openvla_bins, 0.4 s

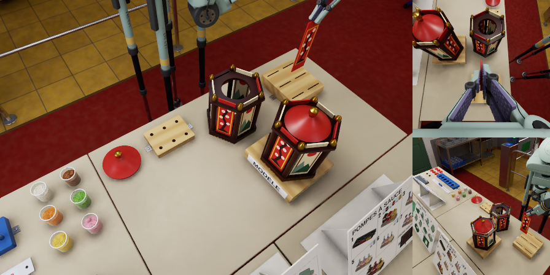R 351 -379 880, -45 71 54, -57 -69 44, 3. Base. Camera 902, 2 -55 -84

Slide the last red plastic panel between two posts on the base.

67 119 90 128 128 128 0 128 128 128
